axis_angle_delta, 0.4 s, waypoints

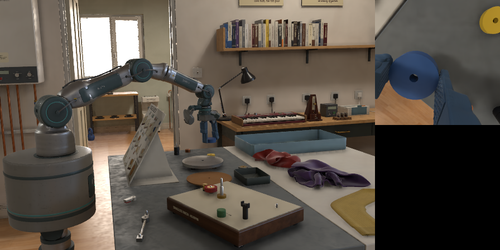R 714 291 57, 0 0 -100, -86 -51 0, 59. Base. Camera 309 -1601 460, 16 97 -16, 99 -17 -3

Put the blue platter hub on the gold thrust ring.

position: -1.4 -7.1 5.6; rotation: -0.05 -0.03 -1.00 1.9; gripper: 5.3
base: 0.0 0.0 0.0
